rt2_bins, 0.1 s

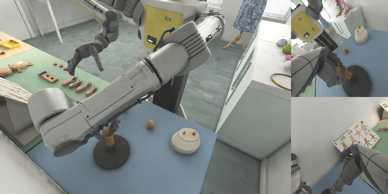R 542 -79 251, 60 67 -43, 72 -69 -7, 104, tips 9 -10 133, 25 112 135, 7 113 135, -11 113 131. L 647 156 144, -2 0 -100, 100 0 -2, 35, tips 15 -26 134, 25 -77 135, 6 -77 135, -11 -70 131. Base. Camera 811 430 602, -59 -43 -68, -62 78 5

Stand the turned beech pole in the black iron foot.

0 128 128 128 128 128 128 0 128 128 128 128 128 128 128 128 128 128 128 128 128 128 128 128 128 128 206 128 128 128 128 128 128 128 128 128 128 128 128 128 128 128
